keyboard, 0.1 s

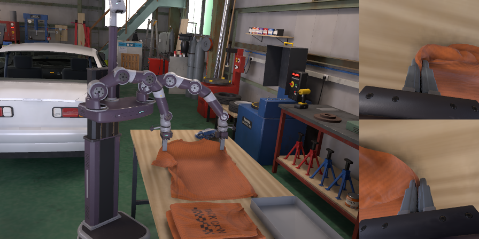R -45 774 2046, 0 100 0, -24 0 97, 7. L 340 774 2133, 4 100 -1, 23 -2 -97, 7. Base. Camera 1654, 2 27 96, 100 -7 0

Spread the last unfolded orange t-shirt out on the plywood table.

R> x3 L> x2
